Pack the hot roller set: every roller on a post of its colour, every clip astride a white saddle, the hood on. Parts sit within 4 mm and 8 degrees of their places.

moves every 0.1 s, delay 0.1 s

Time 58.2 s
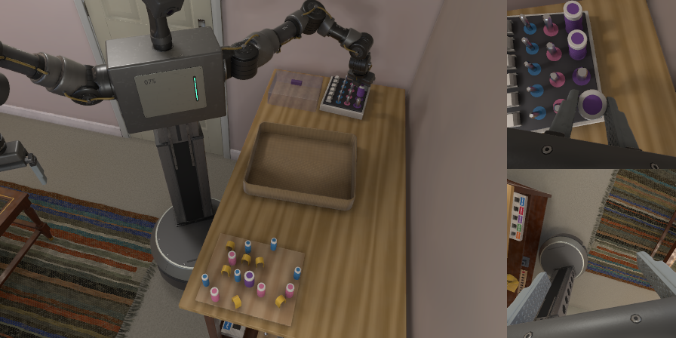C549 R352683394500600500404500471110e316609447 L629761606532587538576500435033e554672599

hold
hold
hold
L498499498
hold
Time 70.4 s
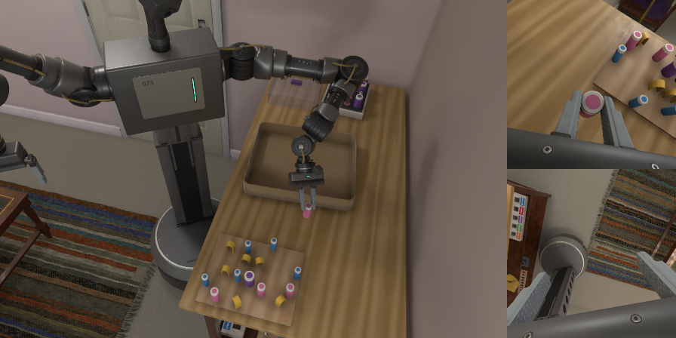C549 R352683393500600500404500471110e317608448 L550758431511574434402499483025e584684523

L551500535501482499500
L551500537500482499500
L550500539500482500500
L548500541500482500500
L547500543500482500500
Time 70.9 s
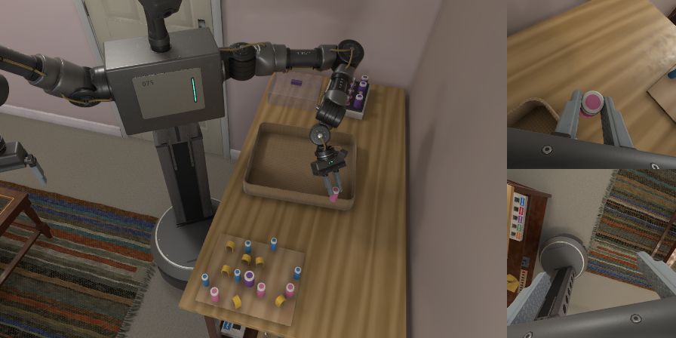C549 R352683393500600500404500471110e317608448 L576758449531574441412500453025e583681545

L545500544500482499500
L544499546500482499500e490497533
L541500548500482500500
L539500549500483500500
L537501552500483500500
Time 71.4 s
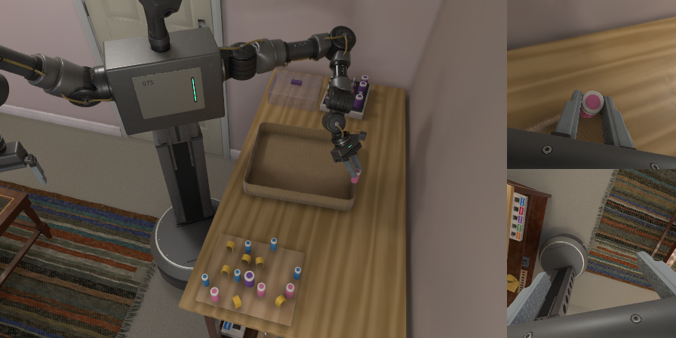C549 R352683393500600500404500471110e317608448 L600758472548574453430500428025e578679563

L536500553500482499500
L532499554500482499500
L529499555500482500500e487498524
L527499557500482500500e486500525
L524499558500482500500
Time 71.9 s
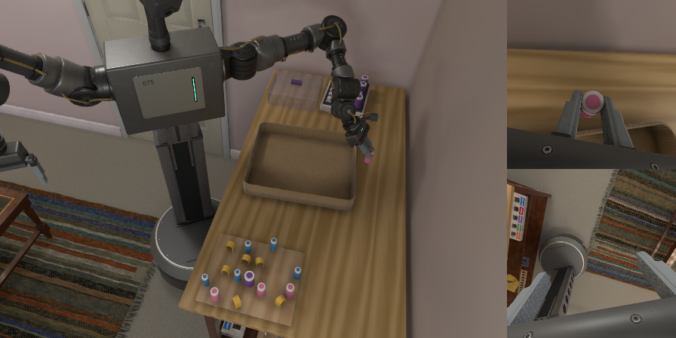C549 R352683394500600500404500471110e317608448 L617759498559574470455500411025e572676578

L522499559501482499500
L518499558501482499500
L515498559501482500500e485498519
L513498560500482500500
L511498561500482500500
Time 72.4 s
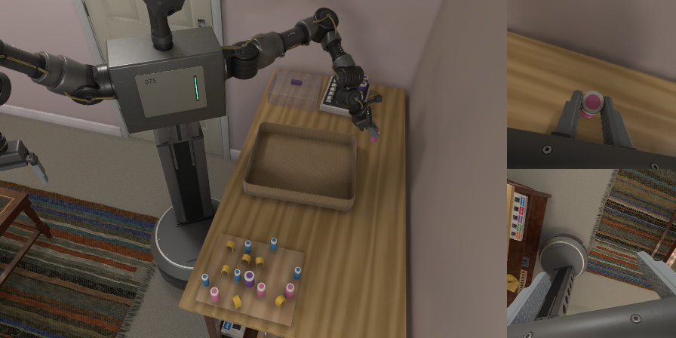C549 R352683394500600500404500471110e317609447 L629759528566575490484500401025e564674589

L510500563500482499500e485498516
L509500564500482500500e485499515
L508500564500483500500e487499514
L506499563501483500500e489499511
L503499562501482500500e491502510
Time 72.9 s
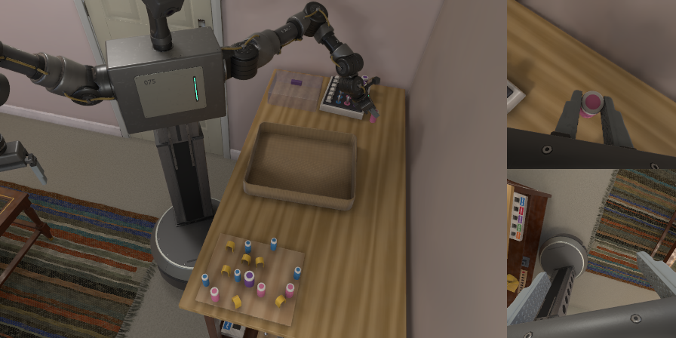C549 R352683394500600500404500471110e317609447 L634759559566575510515499401025e555673598

L501499561500482500500
L500499562500482499500
L499500564501482500500e493503505
L498499564500482500500e493504505
L497500563500482500500e496505503
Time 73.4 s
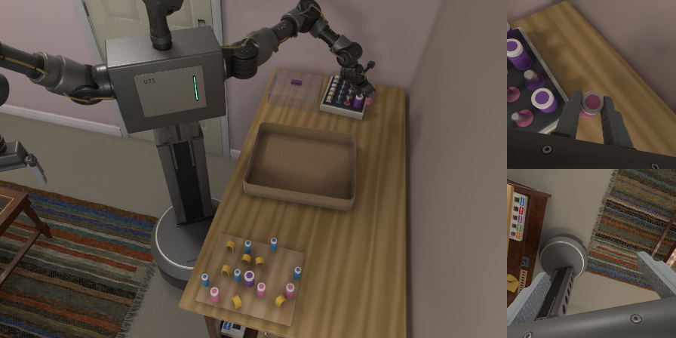C549 R352683394500600500404500471110e316609447 L636759591560574530544500410025e550672603

L496499562500482500500e499505501
L495499562501482500500e500509499
L495499562501482500500
L494500561500483500500
L494500560500483499500
